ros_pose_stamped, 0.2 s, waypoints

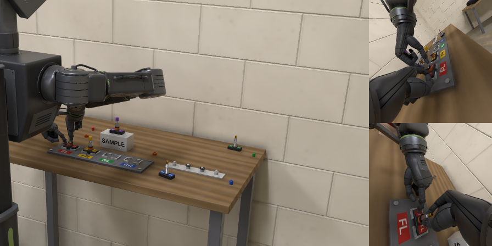R 402 32 917, 0 0 -100, 74 67 0, 3, tips 13 28 105, 13 49 106, 5 38 58, -8 35 52, -18 34 47. L 389 106 876, 9 -20 -97, -42 88 -22, 0, tips 28 -66 79, 24 -92 101, 4 -34 54, -8 -32 50, -18 -32 46. Base. Camera -1047 -973 1567, 89 33 -31, 37 -93 5
right_pose: {position: {x: 0.4020, y: 0.0320, z: 0.9174}, orientation: {x: -0.405, y: -0.914, z: 0.001, w: 0.002}}
right_gripper: {position: 0.0031}
right_thumb: {thumb_x: 0.0127, thumb_y: 0.0280, thumb_z: 0.1050}
right_index: {index_x: 0.0132, index_y: 0.0493, index_z: 0.1058}
right_middle: {middle_x: 0.0054, middle_y: 0.0380, middle_z: 0.0580}
right_ring: {ring_x: -0.0079, ring_y: 0.0349, ring_z: 0.0521}
right_little: {little_x: -0.0180, little_y: 0.0337, little_z: 0.0468}
left_pose: {position: {x: 0.3888, y: 0.1060, z: 0.8761}, orientation: {x: -0.218, y: 0.970, z: -0.110, w: 0.023}}
left_gripper: {position: 0.0000}
left_thumb: {thumb_x: 0.0278, thumb_y: -0.0657, thumb_z: 0.0794}
left_index: {index_x: 0.0241, index_y: -0.0923, index_z: 0.1011}
left_middle: {middle_x: 0.0044, middle_y: -0.0338, middle_z: 0.0538}
left_ring: {ring_x: -0.0081, ring_y: -0.0315, ring_z: 0.0497}
left_little: {little_x: -0.0185, little_y: -0.0317, little_z: 0.0459}
base: {forward: 0.0000, left: 0.0000, turn_left: 0.000}

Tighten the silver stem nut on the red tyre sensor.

right_pose: {position: {x: 0.4022, y: 0.0319, z: 0.9175}, orientation: {x: -0.405, y: -0.914, z: 0.001, w: 0.002}}
right_gripper: {position: 0.0052}
right_thumb: {thumb_x: 0.0137, thumb_y: 0.0250, thumb_z: 0.1050}
right_index: {index_x: 0.0132, index_y: 0.0523, index_z: 0.1058}
right_middle: {middle_x: 0.0054, middle_y: 0.0379, middle_z: 0.0573}
right_ring: {ring_x: -0.0080, ring_y: 0.0349, ring_z: 0.0523}
right_little: {little_x: -0.0175, little_y: 0.0337, little_z: 0.0459}
left_pose: {position: {x: 0.3886, y: 0.1072, z: 0.8737}, orientation: {x: -0.218, y: 0.970, z: -0.104, w: 0.022}}
left_thumb: {thumb_x: 0.0279, thumb_y: -0.0664, thumb_z: 0.0795}
left_index: {index_x: 0.0234, index_y: -0.0846, index_z: 0.1032}
left_middle: {middle_x: 0.0044, middle_y: -0.0338, middle_z: 0.0537}
left_ring: {ring_x: -0.0084, ring_y: -0.0313, ring_z: 0.0501}
left_little: {little_x: -0.0184, little_y: -0.0318, little_z: 0.0458}
base: {forward: 0.0001, left: -0.0001, turn_left: 0.000}
